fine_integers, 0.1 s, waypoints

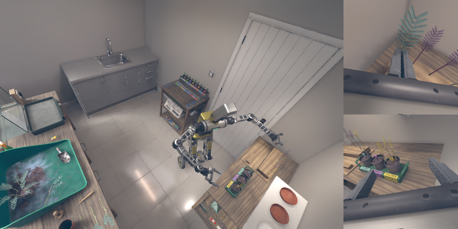R 568 -209 187, 61 75 -26, 77 -63 0, 110. L 437 798 131, 62 66 -43, 73 -69 0, 3. Base. Camera 805 -892 1475, -62 30 -73, 33 94 11
56792,-20939,18693,-19421,-9165,-14889,10997,43710,79778,13140,-21559,-9272,-13622,311,0,0,0

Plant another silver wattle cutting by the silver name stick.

56729,-20944,18780,-19491,-9143,-14913,10997,44018,77594,19450,-21566,-9261,-13627,618,-1,0,-3
